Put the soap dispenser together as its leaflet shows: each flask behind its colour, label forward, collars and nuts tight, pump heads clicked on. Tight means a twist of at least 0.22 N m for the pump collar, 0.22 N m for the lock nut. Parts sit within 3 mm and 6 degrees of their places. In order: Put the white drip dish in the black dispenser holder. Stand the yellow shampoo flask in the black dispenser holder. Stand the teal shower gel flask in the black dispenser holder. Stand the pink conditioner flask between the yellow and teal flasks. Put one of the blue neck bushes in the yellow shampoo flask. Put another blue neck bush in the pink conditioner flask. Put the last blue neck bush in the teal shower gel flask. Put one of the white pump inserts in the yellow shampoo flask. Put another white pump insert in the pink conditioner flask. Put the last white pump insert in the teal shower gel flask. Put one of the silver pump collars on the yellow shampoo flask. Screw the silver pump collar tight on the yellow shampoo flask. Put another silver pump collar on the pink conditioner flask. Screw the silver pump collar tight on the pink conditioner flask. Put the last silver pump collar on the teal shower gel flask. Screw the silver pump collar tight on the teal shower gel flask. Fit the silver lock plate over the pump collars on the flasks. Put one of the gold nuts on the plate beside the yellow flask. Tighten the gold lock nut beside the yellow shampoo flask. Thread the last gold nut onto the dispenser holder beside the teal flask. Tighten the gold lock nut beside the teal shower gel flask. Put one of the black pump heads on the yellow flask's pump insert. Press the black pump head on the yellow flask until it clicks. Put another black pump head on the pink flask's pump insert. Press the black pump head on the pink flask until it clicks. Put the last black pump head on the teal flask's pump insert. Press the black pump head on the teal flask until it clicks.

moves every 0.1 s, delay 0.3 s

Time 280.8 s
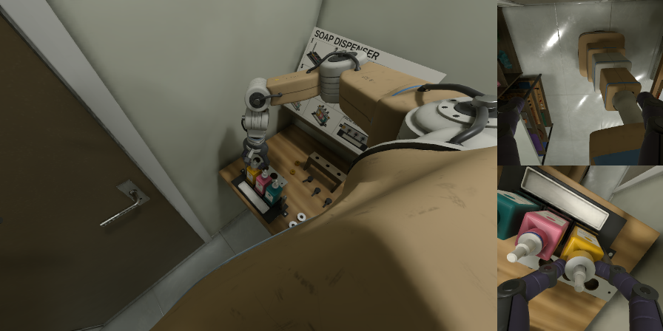C555 R505649352500600499409500541028t500478646i500522646e552556347 L403556254512598486577500564126t500575646i500426647e400483208 E460555

R500498498501462500500t500497500i500503500
R501498498501447500500e494492502
R501498498500441500500
R500498498500440500500
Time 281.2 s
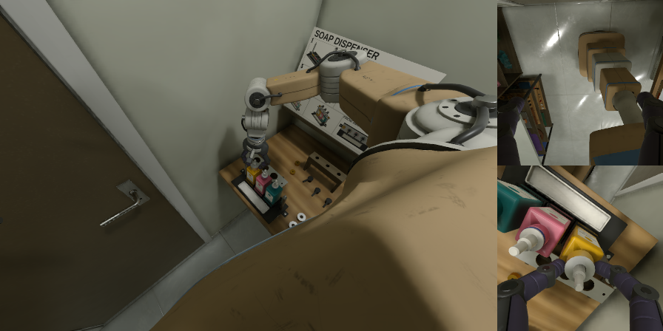C555 R505649353500600499403500525032t500475645i500523646e552556347 L403556254512598486577500564126t500575646i500426647e400483208 E460555

R500498499500442500500
R501499499500442500500i500501500e493490502
R500498499500440501500t500499500
R500498499500440501500
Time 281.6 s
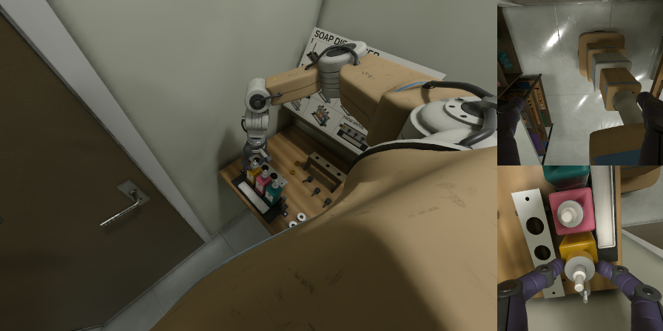C555 R505649352500600500418500442035t500474646i500525646e551553348 L403556254512598486577500564126t500575646i500426647e400483208 E460555

R500498498500441500500
R500498498501455500500
R500498499501477501500
R501499499500494500500
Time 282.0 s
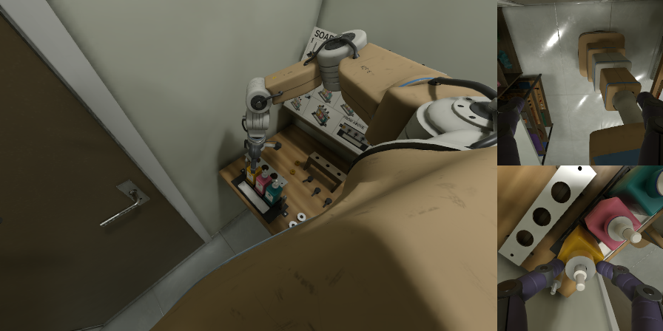C555 R505649352500600499504499400037t500473646i500526646e549548348 L403556254512598486577500564126t500575646i500426647e400483208 E460555

hold
hold
R500498498t500504500i500495500
hold
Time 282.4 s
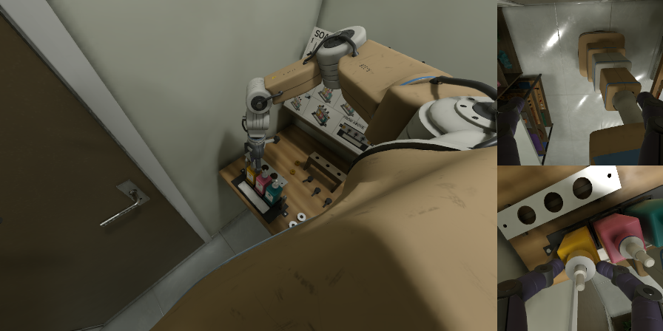C555 R505649353500600500524500403037t500473646i500526646e549547348 L403556254512598486577500564126t500575646i500426647e400483208 E460555

Rt500504500
Rt500499500i500499500
Rt500509497i500485495
Rt500520492i500471487
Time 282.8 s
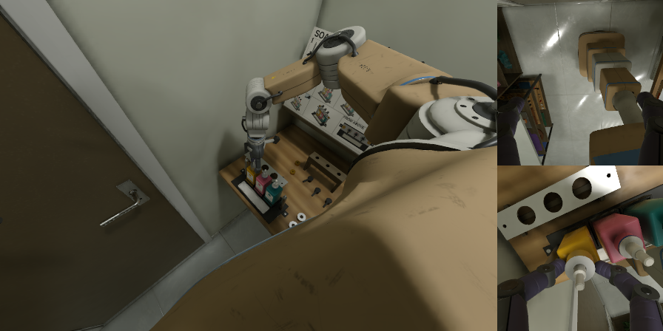C555 R505649352500600500524500403031t500476646i500523647e549547348 L403556254512598486577500564126t500575646i500426647e400483208 E460555

Rt500528488i500462480
hold
R501498498500512500500t500527488i500463480
R501498498500534500500
R500498499500542500500
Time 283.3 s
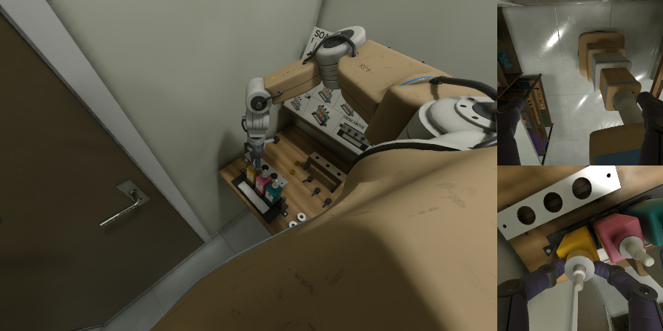C555 R505649352500600500524500403027t500478645i500521646e549547348 L403556254512598486577500564126t500575646i500426647e400483208 E460555

R500498499500535500500
R500498498500525500500e497500500
R500498498500522500500
R500498499500522500500
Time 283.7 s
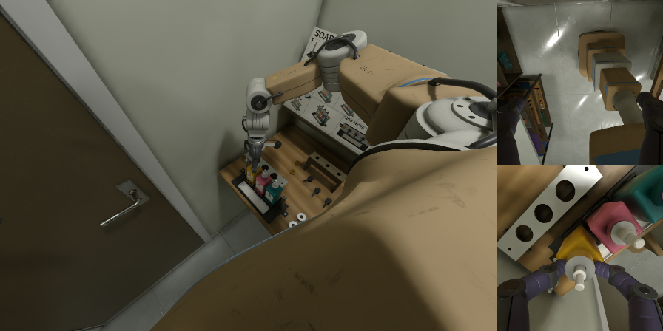C555 R505649352500600500485500401026t500478645i500521646e550549348 L403556254512598486577500564126t500575646i500426647e400483208 E460555

R500499499500522500500
R500498499500522500500
R501498498500522500500
R501498498500521500500
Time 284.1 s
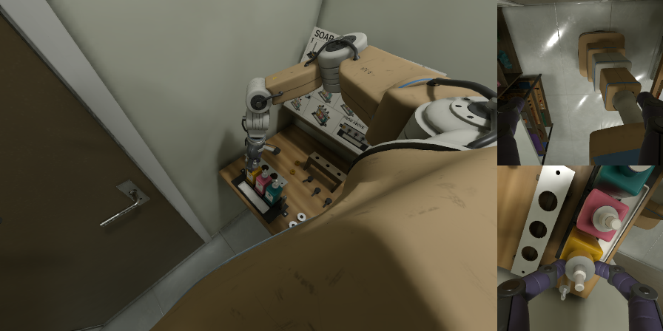C555 R505649352500600500451500413026t500478645i500521646e550550348 L403556254512598486577500564126t500575646i500426647e400483208 E460555

R500498499500521500500
R500498499500522500500
R500498498500522500500
R500498498500522500500
